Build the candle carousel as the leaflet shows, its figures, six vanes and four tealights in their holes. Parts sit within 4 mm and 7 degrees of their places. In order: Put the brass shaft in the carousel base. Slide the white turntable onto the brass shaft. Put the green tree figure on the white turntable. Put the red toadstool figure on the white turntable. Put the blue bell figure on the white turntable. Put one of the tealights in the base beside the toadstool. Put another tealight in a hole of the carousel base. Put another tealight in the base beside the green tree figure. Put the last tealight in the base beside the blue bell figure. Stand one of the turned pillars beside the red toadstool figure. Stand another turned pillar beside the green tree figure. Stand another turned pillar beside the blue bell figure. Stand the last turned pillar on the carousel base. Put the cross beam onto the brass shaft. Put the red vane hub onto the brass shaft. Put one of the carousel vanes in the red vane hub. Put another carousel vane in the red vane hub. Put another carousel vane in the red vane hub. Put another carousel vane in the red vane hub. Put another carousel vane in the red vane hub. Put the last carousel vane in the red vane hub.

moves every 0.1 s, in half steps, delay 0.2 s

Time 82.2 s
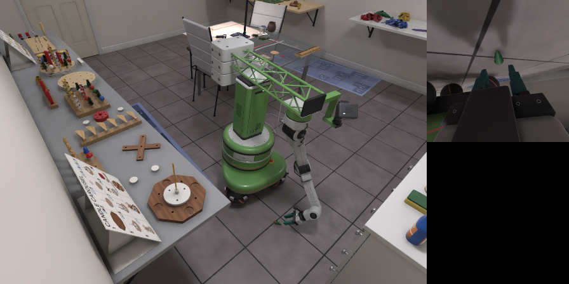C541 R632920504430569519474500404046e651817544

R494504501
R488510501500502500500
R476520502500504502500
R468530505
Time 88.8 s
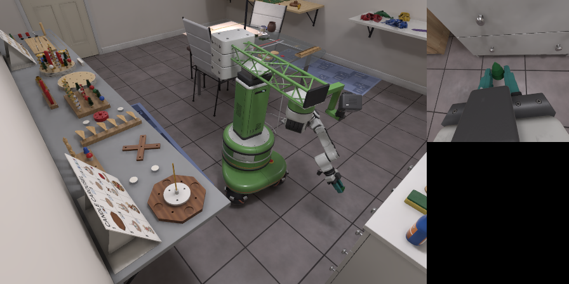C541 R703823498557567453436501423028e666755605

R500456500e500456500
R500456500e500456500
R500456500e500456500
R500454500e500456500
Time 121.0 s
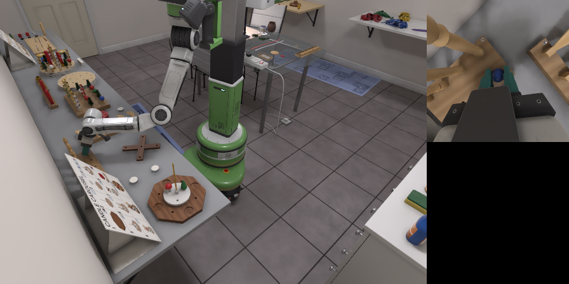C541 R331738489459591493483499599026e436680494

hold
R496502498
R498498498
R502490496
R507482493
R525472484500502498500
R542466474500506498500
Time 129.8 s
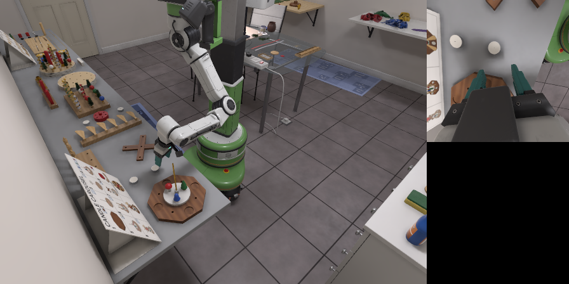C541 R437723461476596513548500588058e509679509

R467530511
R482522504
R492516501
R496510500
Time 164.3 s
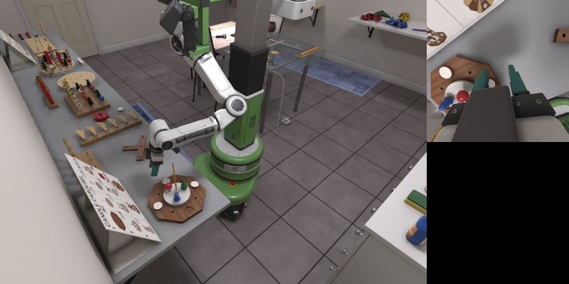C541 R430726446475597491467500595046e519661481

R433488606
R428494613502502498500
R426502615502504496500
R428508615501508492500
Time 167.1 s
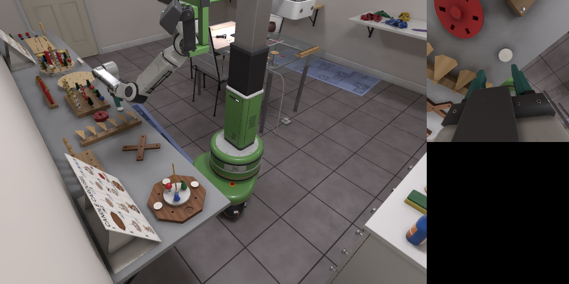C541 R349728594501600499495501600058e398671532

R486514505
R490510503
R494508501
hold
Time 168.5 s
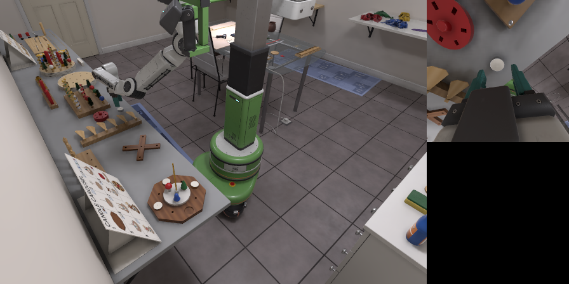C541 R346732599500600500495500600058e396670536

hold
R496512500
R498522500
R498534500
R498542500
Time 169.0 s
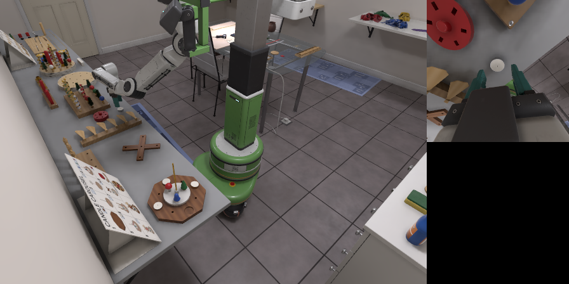C541 R345733599500600500495500600058e396670536

R496544500
R496542500500502500460
R494530501500502500460
R494518503502500500460
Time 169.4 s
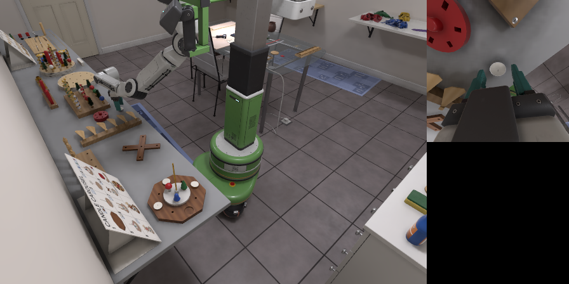C541 R346740599500600500495500600058e398671538

hold
hold
R496506500500500500460
R496506500498500500460
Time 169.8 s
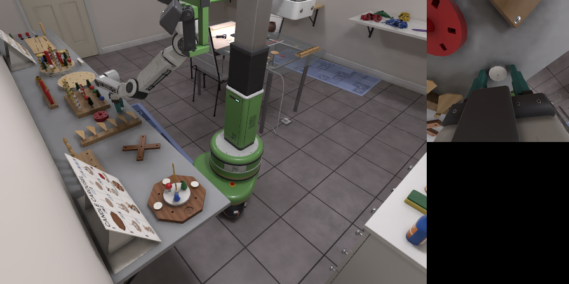C541 R346743598500600501496499600048e398672538

hold
R494506503500500498500
hold
hold
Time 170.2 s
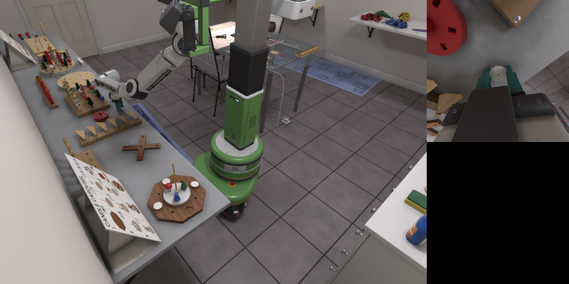C541 R346743598500600500496500600036e398672538

hold
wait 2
R496500500
R496490498e505508471
R497472490e507508461
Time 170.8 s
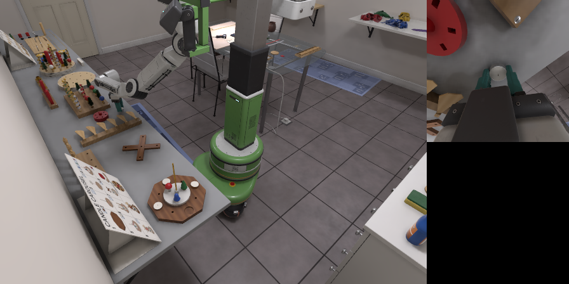C541 R346743598500600500496500600036e398671539

R500456480e510510451
R507444463
R513440443
R519444420
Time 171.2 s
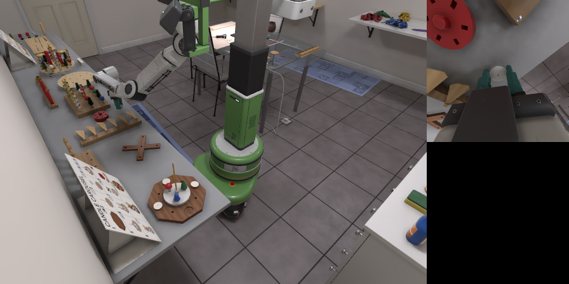C541 R347735595500600500496500600036e398671534

R527454403
R532466391500498498500
R538474384498494498500e570528405
R539478380498490498500e564506390
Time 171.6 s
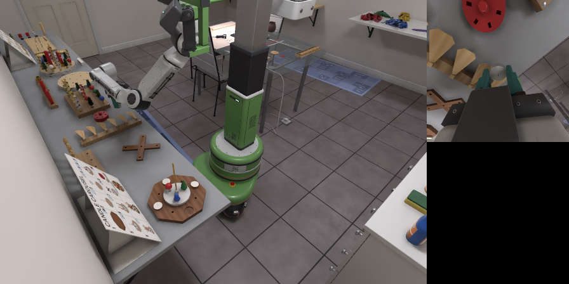C541 R352723577499600501496499600036e404675519

R541482378498488498500e557482372
R543484378500486498500e556462362
R547486377500484496500e557446358
R549486377500480496500e568440365
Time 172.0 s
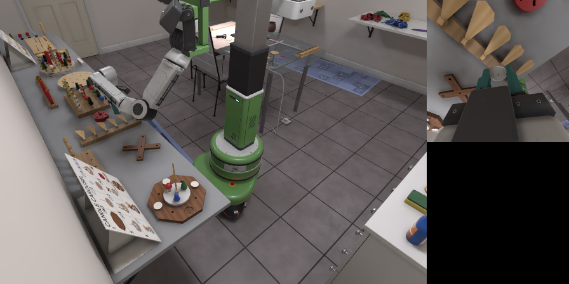C541 R360718555499600500490500599036e415676498

R551488377500480496500e590456389
R551486379500480498500e610474412
R551484381500478498500e611458414
R553484381500478498500e615452419
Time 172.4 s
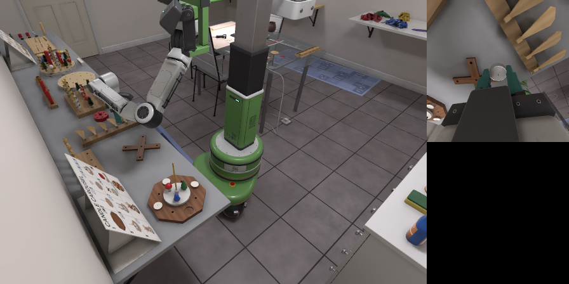C541 R371714529499600500477500597036e427666473

R555484380500480498500e625458434
R558482384502480498500e630468452
R558482384500480498500e631468464
R558482384500480498500e630468476
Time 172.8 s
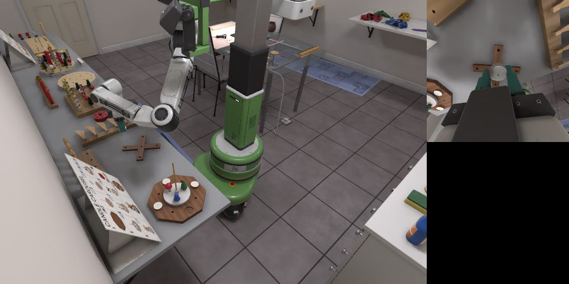C541 R384709501499600500461500592036e448659458

R560482386500482498500e627464484
R562482388500482500500e624462493
R564482388498484500500e620462499
R568484389498486498500e613464506
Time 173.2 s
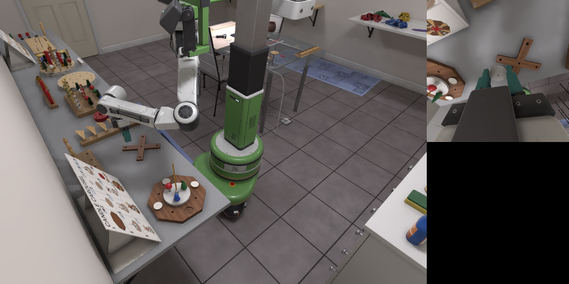C541 R397704477500600501448499586036e470652453

R568484391500488498500e606464512
R571484393500492500500e600464517
R575486395500494500500e594466522
R579490396e587468524
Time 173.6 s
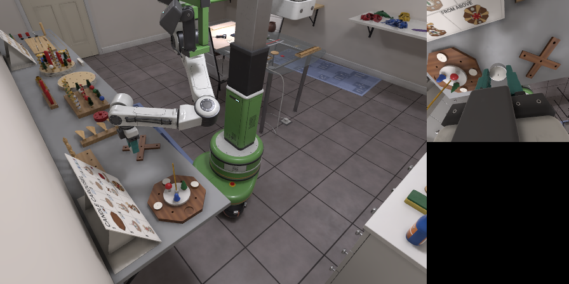C541 R412700454500600500440500580036e490645453

R581492398e577468525
R583498402e569472526
R586502406e563478526
R590510411e555494531
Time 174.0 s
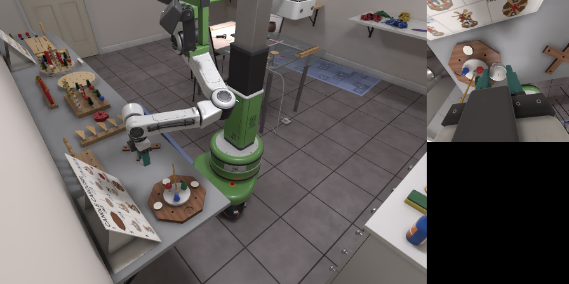C541 R430697432500600501439499579036e504639456

R595520417e549504534
R596536427
R595552437
R586572454
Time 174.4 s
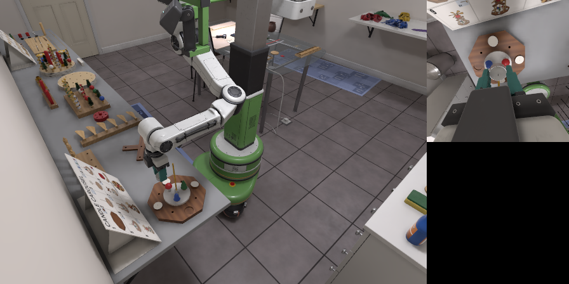C541 R447699415500600501439499579036e514637461

R577588469
R561598482e511536527
R543602492e500536522
R524590498
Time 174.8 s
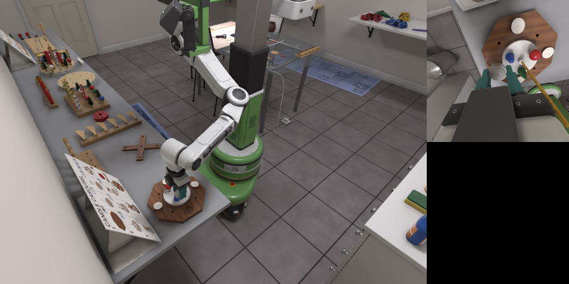C541 R468715404500600501439499579036e518642466

R512572501
R504550502
R500532502
R498518500
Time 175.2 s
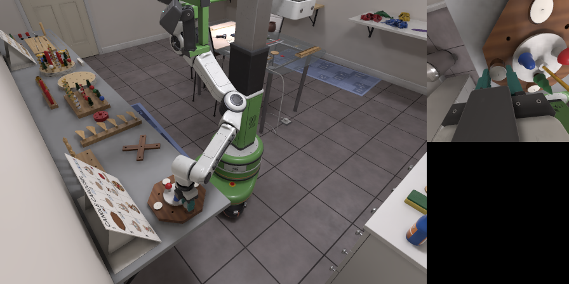C541 R474733403500600501439499579036e516649469

R496510500
hold
hold
hold
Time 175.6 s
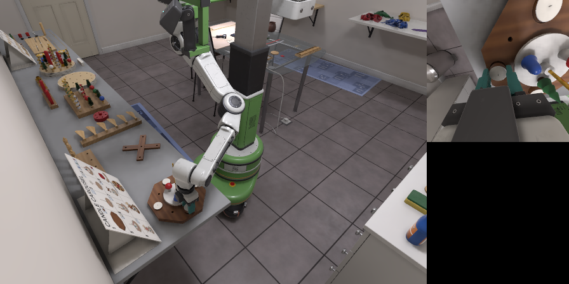C541 R474736403500600500439500579036e515651470

hold
hold
R498500502
hold
R498500500
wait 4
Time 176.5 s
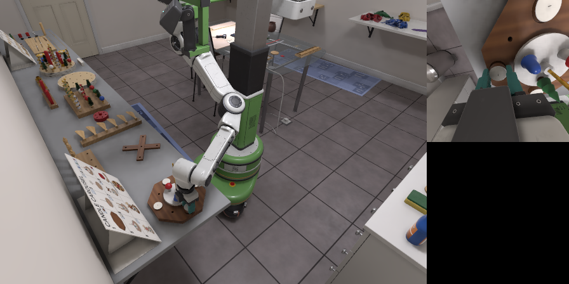C541 R474735403500600500439500579036e515651470

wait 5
R498504502
R498506502
R498508502
R498510500
R498514500
R498516502
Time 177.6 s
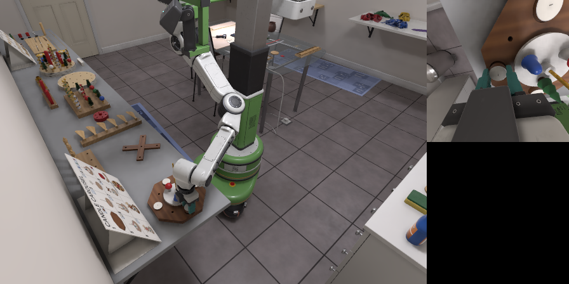C541 R474736403500600500439500579036e515652470

R498514502
R498512500
R498510500
R496508500500500498500
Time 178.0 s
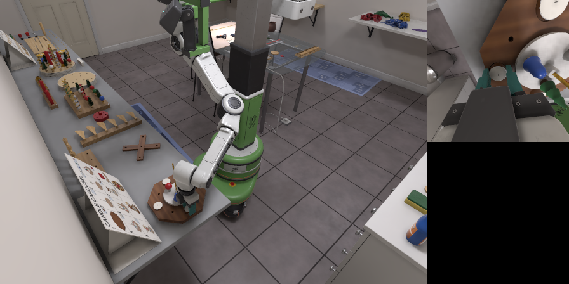C541 R475739403500600501439500579036e514653470

hold
hold
hold
R498506500500500500510
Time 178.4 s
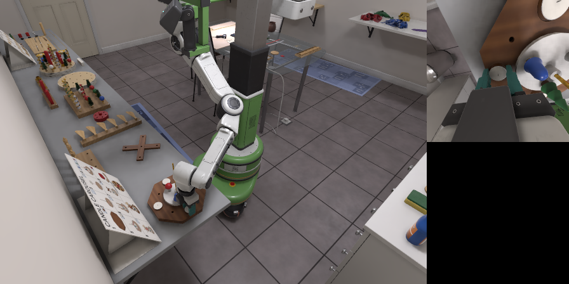C541 R475739403500600501439500579036e513653470

hold
hold
hold
hold
hold
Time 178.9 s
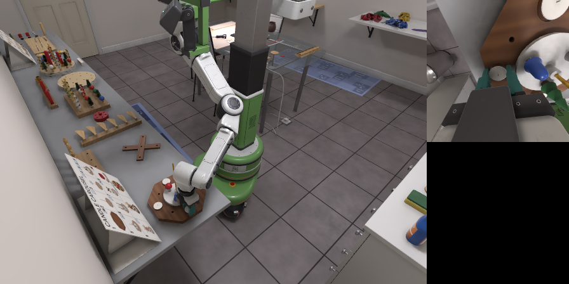C541 R475740403500600501439499579039e513653470

R496498502
R496490502
R498480502
R500470500
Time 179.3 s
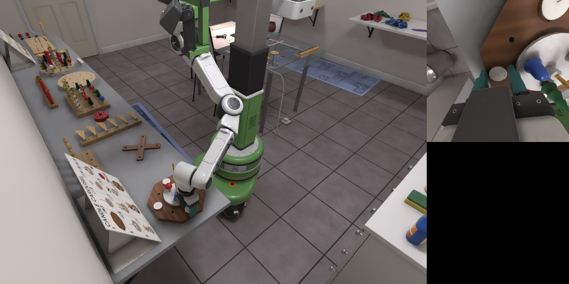C541 R474739403500600501439500579046e513653470

R503460508498500500500e529478505
R508454517498500502500
R517456535496500504511
R525460556495500507500
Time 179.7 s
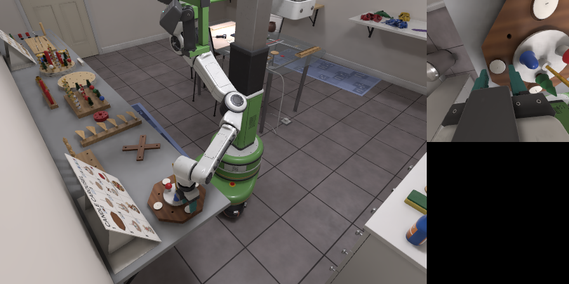C541 R475732404500600500439500579046e517650470

R527468578493500511500
R521476595491500513500e576506608
R509488600491500513500e564510613
R497500595491500513500e548514606
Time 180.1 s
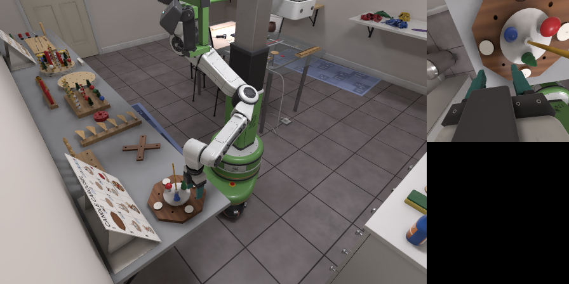C541 R481723417494600494439501579057e530649483

R489510577493500511500e528520588
R485518556497500508500e514518561
R487522531
R489522513500500502500
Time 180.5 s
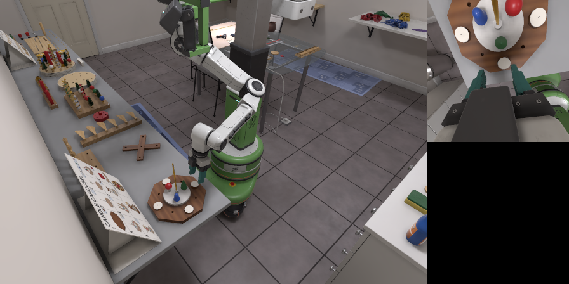C541 R481723435486598488438501579057e540652504

R492518505
R496514500
hold
R496504500
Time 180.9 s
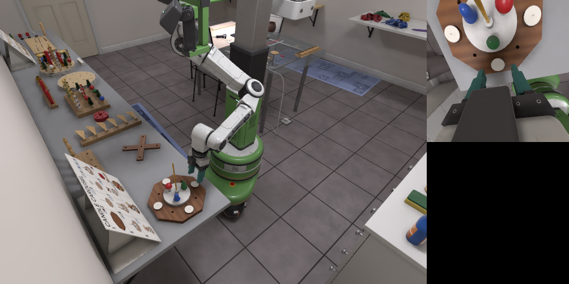C541 R480727438484598487438500579057e540655508

hold
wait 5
R496510498
R494520499
R492532497
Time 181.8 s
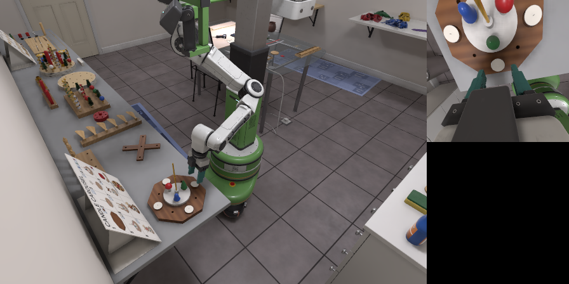C541 R480727438484598488438500579057e540655508

R489540495500502500500
R489542495
R492538497500500500460
R494526497500500500460
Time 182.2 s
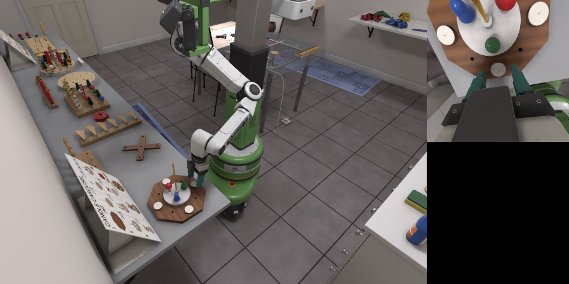C541 R478734437484598488439500579057e538658507

R494516499500500498460
hold
R496504502500500500460
R498502500500500500460
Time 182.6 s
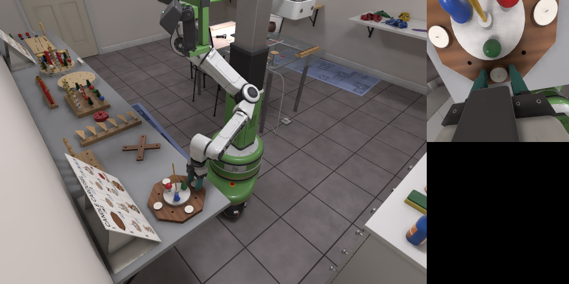C541 R478738436484598488439500579044e535660506

hold
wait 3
R498502502
R498502502502500498500
R498504502503500494500
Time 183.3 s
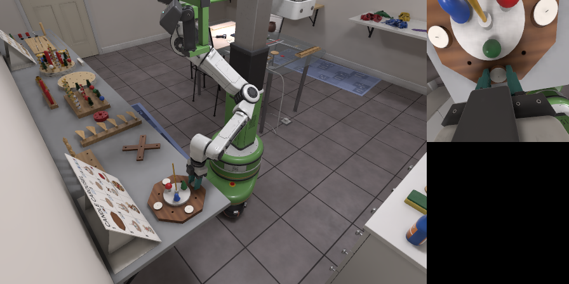C541 R478738436484598488439500579036e535660506

R498504500505500491500
R498504500507500489500
R496504500509500489500
R496506500509500489500
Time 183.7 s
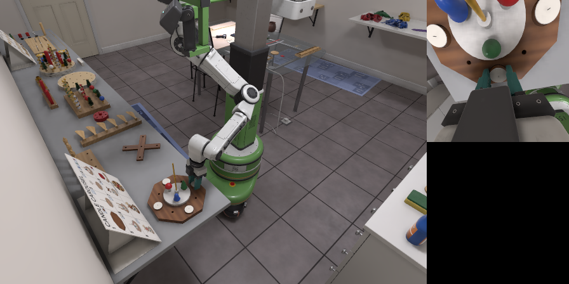C541 R478739436488599491439500579036e535660504

R496506500507500491500
R496504500503500494500
hold
hold
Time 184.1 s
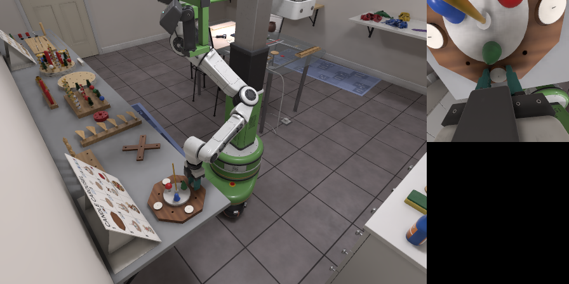C541 R478739436495600496439500579036e533659498

hold
hold
hold
R496506500
hold
hold
R496506500500500500510
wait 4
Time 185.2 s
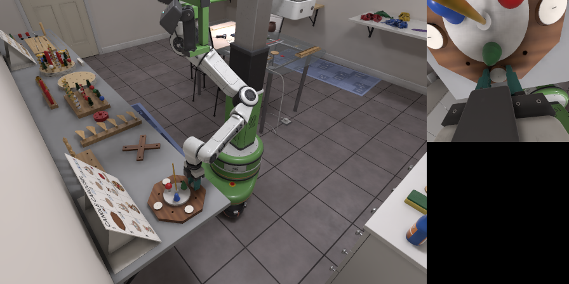C541 R478739436495600497439500579036e533658497

R498502502
R498498502
R498490502
R498480502
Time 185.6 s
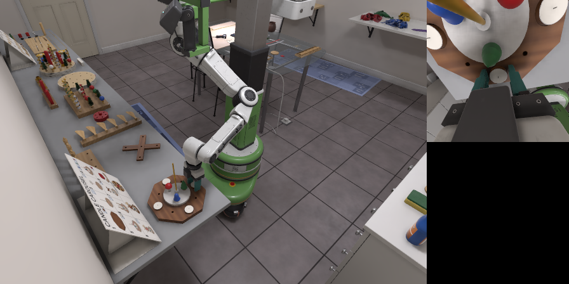C541 R478740436495600496439500579046e532659497

R496468502
R489456507
R479446514500500500500
R460440522498498502492
